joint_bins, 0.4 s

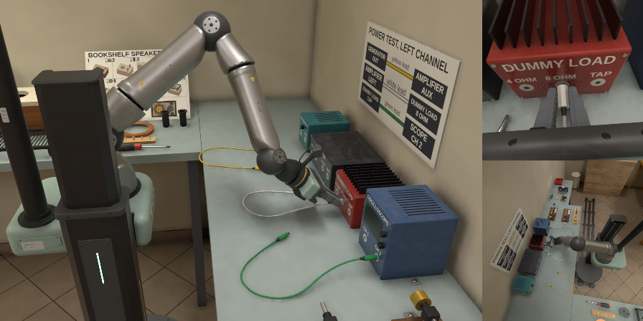R joints 64 51 -41 121 -29 -46 -135, -24 -601 51, 0 -80 -60, -100 0 0, 14. Torso joints 502. Camera -948 -229 681, 88 -11 -47, -13 -99 0

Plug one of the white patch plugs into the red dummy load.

127 128 128 128 128 128 128 0 128
